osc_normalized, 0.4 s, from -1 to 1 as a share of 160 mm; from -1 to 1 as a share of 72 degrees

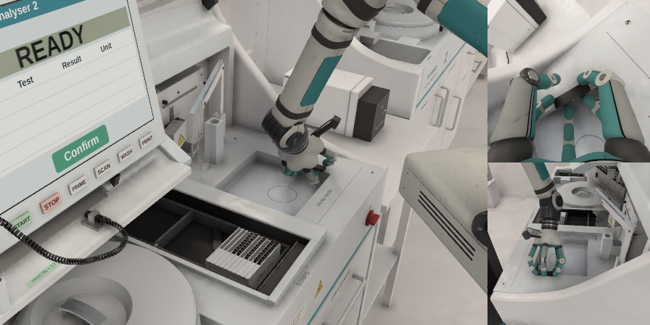R 587 188 48, 50 -50 -71, -50 50 -71, 54, tips 0 -35 146, 33 -11 147, 20 28 147, -20 28 147, -33 -11 147. Camera -553 695 792, 82 -24 -52, -26 -96 4

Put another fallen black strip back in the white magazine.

[0.000, 0.000, 0.000, 0.000, 0.000, 0.000, 0.53, 0.000, 0.040, 0.000, -0.040, 0.013, 0.001, -0.025, -0.038, 0.001, 0.030, -0.039, 0.001, 0.040, 0.013, 0.000]
